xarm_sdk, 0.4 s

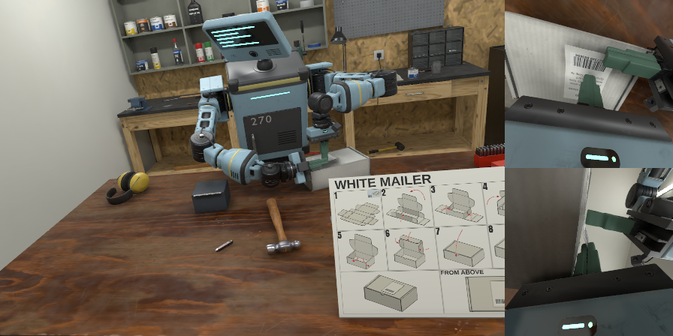R 507 129 97, -17 99 1, -41 -8 91, 0. L 455 144 95, 0 0 -100, 16 -99 0, 0. Base. Camera 1803 -158 633, -93 2 -37, 8 99 -15
right.set_servo_cartesian([506.9, 129.2, 96.7, 89.5, 24.8, -170.5])
right.set_gripper_position(0)
left.set_servo_cartesian([455.1, 144.0, 94.6, 179.8, -0.2, 9.4])
left.set_gripper_position(0)
base.move(0.0, 0.0, 0.0)

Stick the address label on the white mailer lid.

right.set_servo_cartesian([506.9, 129.5, 95.5, 89.6, 24.5, -170.5])
left.set_servo_cartesian([454.3, 144.8, 88.0, 179.6, -0.3, 9.4])
left.set_gripper_position(2)
base.move(-0.1, 0.2, 0.0)
